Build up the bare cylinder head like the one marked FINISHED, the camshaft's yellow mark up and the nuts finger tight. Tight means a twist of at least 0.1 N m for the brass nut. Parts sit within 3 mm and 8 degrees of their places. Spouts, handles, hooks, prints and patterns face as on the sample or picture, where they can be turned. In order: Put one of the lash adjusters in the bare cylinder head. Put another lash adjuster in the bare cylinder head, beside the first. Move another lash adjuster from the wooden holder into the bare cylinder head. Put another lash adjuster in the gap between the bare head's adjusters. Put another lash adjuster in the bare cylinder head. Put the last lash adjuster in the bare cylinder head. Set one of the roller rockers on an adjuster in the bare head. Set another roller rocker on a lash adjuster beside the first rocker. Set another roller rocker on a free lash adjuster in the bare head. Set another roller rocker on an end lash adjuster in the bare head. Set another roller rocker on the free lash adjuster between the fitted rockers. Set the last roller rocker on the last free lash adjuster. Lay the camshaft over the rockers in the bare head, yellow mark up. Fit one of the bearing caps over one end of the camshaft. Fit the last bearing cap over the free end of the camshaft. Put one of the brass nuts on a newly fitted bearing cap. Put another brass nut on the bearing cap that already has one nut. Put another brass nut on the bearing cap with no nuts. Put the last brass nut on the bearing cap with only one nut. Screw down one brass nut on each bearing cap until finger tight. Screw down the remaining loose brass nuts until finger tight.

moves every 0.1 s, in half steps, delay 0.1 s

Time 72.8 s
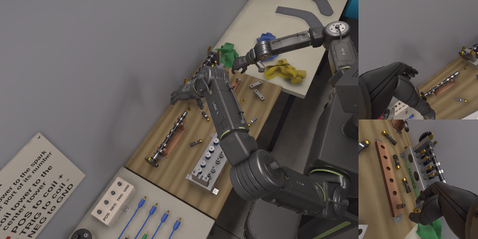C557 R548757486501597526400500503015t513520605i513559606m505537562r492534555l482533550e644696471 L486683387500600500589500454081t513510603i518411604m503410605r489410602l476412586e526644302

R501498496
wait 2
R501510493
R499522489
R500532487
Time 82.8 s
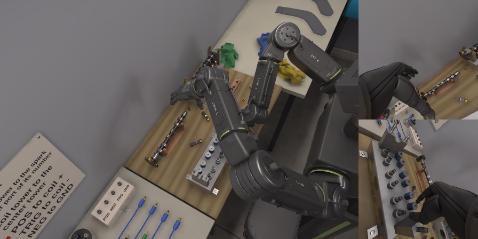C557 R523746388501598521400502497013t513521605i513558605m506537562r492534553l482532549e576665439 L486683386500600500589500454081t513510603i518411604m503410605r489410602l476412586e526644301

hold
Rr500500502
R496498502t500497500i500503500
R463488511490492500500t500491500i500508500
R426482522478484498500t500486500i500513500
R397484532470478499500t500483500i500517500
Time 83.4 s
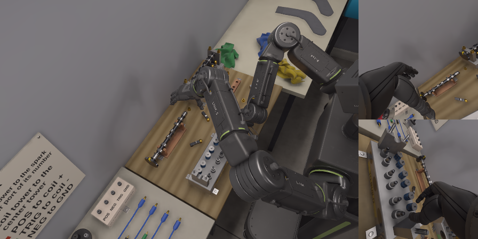C557 R521746389501598520400502496017t513519605i513560605m506537562r492534556l482532550e576665439 L486683386500600500589500454081t513510603i518411604m503410605r489410602l476412586e526644301

R385498538466474498500t500482500i500518500e499548527
R389526536463474498500t500485500i500514500
R400556532463474498500
R420574525468476498500
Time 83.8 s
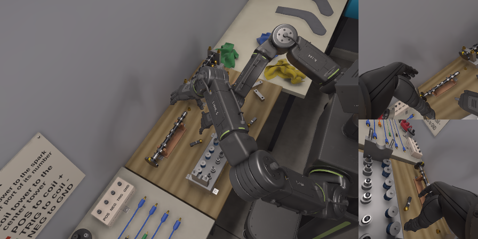C557 R503745393503600502402503481049t513498605i513581605m506537562r492534556l482532550e577673444 L486683386500600500589500454081t513510603i518411604m503410605r489410602l476412586e526644301

R438578522471478497500
R456566516478484498500
R473552511484488497500
R486530504
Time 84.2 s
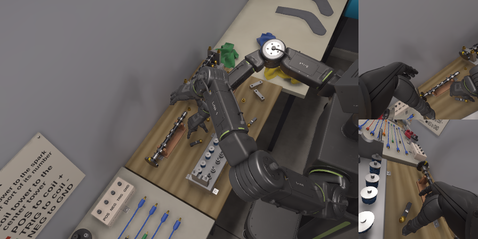C557 R490758397506599485405501468054t513494605i513584605m506537562r492534556l482532550e572691445 L486683386500600500589500454081t513510603i518411604m503410605r489410602l476412586e526644301

hold
R500502497499500502500
R501500498
hold
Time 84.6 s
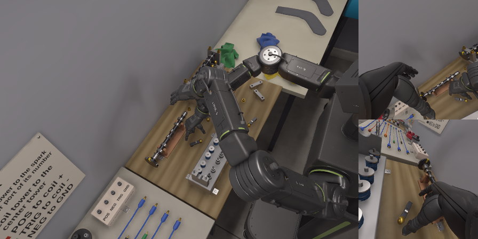C557 R488762398508598481406501465054t513494605i513584605m506537562r492534556l482532550e572697445 L486683386500600500589500454081t513510603i518411604m503410605r489410602l476412586e526644301

hold
R504510495
R505522491
R506534489499502502500
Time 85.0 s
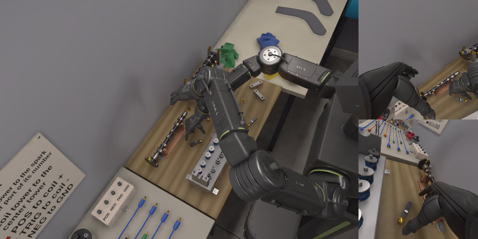C557 R488762398507598481406500466054t513494605i513584605m506537562r492534556l482532550e572698445 L486683386500600500589500454081t513510603i518411604m503410605r489410602l476412586e526644301

R506536489
R505534491e492518491
R505532494e490516490
R504526495
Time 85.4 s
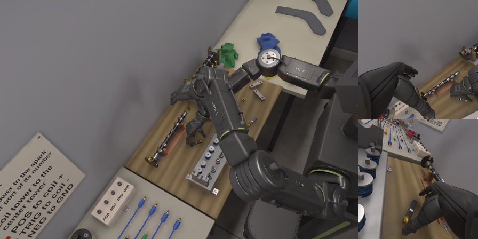C557 R489768396507598480406500466054t513494605i513584605m506537562r492534556l482532550e571701444 L486683386500600500589500454081t513510603i518411604m503410605r489410602l476412586e526644301

R504522498
R504514498
hold
hold
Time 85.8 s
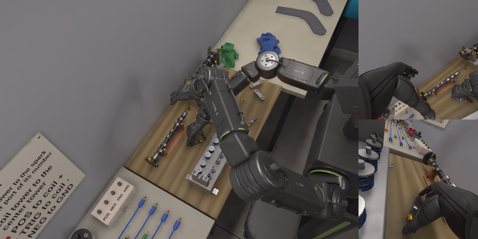C557 R489772395507598480406500466054t513494605i513584605m506537562r492534556l482532550e570702443 L486683386500600500589500454081t513510603i518411604m503410605r489410602l476412586e526645301

hold
Rt500502500i500497500
Rt500504500i500495500
Rt500504500
Rt500504500i500496500
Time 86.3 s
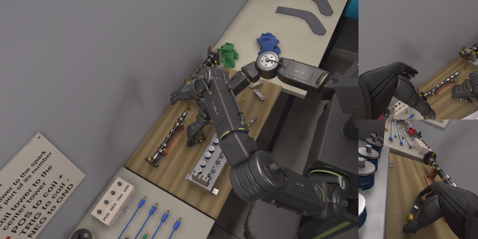C557 R489773395507598480406500466049t513497605i513580605m506537562r492534556l482532550e570703443 L486683386500600500589500454081t513510603i518411604m503410605r489410602l476412586e526645301

Rt500504500i500495500
hold
Rt500503500i500496500
Rt500503500i500495500
Rt500499500i500499500
Rt500506500i500493500m500500499r500500499
Rt501514500i501486500m500500497r500500497l501500498
Rt501520500i501482499
R501496498m500500497
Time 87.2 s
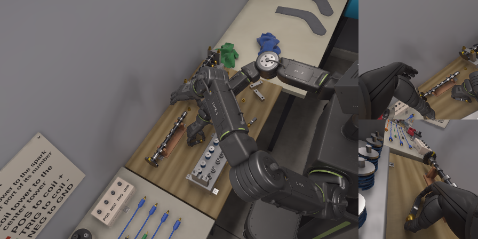C557 R489773395507598480406500466040t513502605i513573605m506537561r492534555l482532550e570703443 L486683386500600500589500454081t513510603i518411604m503410605r489410602l476412586e526645301

R503486500500504500500t500520499i501481498m500500497r500500498l501500498
R504470498500508500500r500500498
R509446492500518500500m500500497r500500498l501500498
R517426485500532500500t501519499r500500498l500500498
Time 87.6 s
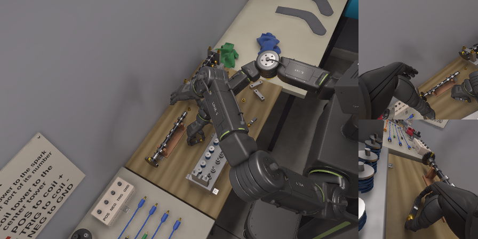C557 R489771395506598480405500468039t513503605i512573605m506537557r492534552l483533547e570701443 L486683386500600500589500454081t513510603i518411604m503410605r489410602l476412586e526645301

R526402477500546500500
R533386472500556500500m500500498r500500498l500500498
R539378467500562500500e517386483
R544382461498564499500e516398477
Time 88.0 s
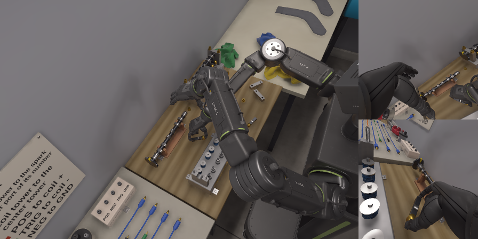C557 R492756392502598480400500491039t512503605i512573605m506537555r492534550l482533545e572683443 L486683386500600500589500454081t513510603i518411604m503410605r489410602l476412586e526645301

R560410445498566499500m500501498r500501498l500501499e506416464
R576446428500566500500
R583486423500562500500
R578516426500554500500
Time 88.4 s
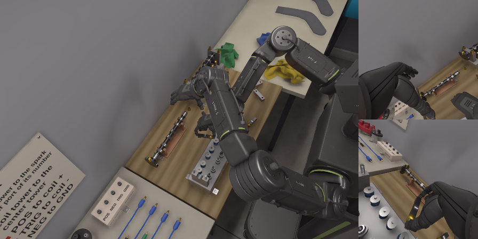C557 R501740384494598480404500529040t512503605i512573605m506538553r492534548l482533544e574668438 L486683386500600500589500454081t513510603i518411604m503410605r489410602l476412586e526644301

R554536449500536500500
R530542473r499501499l500501500e472516467
R512532492
hold
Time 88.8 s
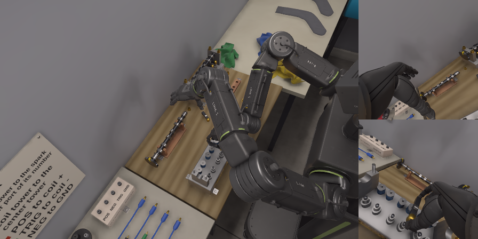C557 R511744374488598482414499551040t513503605i512573605m506538552r492535547l482534543e568667429 L486683386500600500589500454081t513510603i518411604m503410605r489410602l476412586e526644302

hold
hold
hold
R503502500500502497500
